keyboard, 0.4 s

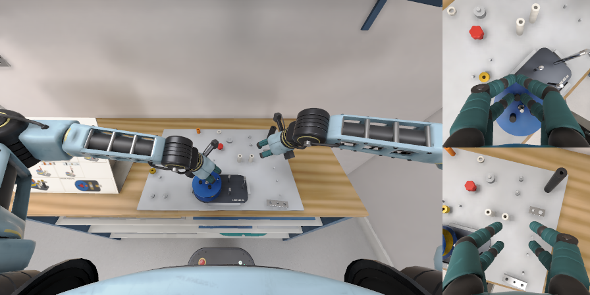R 178 435 334, -12 90 41, 97 1 26, 42, tips 19 -29 131, 19 29 131, -19 29 131, -19 -29 131. L -35 484 272, 31 90 29, 69 -1 -72, 0, tips 19 6 130, 19 -7 130, -19 -10 131, -19 15 131. Base. Head 0 52. Camera 579, 0 78 62, 100 0 0

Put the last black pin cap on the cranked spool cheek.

R> x1 L> d1 f3
